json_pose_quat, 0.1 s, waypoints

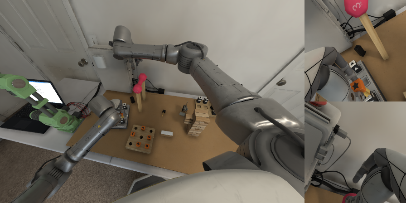R 800 -117 332, 0 1 -100, 74 -67 -1, 18, tips 15 27 134, 16 75 135, 7 47 80, -11 44 71. L 564 52 150, -1 0 -100, -95 31 0, 10, tips 16 -32 134, 17 -67 135, 7 -49 68, -11 -46 60. Base. Head -18 48. Camera 132 -24 697, 63 -21 -75, -31 -95 0
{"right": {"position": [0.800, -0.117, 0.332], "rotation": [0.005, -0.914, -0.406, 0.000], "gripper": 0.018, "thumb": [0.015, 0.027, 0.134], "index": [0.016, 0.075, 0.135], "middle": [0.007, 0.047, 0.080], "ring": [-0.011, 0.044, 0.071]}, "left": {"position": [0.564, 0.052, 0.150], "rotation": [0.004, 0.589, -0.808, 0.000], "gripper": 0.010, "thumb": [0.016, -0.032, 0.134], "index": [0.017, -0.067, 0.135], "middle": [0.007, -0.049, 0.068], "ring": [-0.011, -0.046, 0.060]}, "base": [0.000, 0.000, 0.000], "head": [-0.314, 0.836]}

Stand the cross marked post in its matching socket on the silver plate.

{"right": {"position": [0.794, -0.228, 0.374], "rotation": [0.002, -0.916, -0.401, 0.002], "index": [0.016, 0.074, 0.135]}, "left": {"position": [0.577, 0.063, 0.140], "rotation": [-0.002, 0.600, -0.800, 0.001], "gripper": 0.000, "thumb": [0.018, -0.051, 0.128], "index": [0.019, -0.050, 0.130], "middle": [0.007, -0.048, 0.068]}, "base": [0.000, 0.000, 0.001], "head": [-0.309, 0.833]}
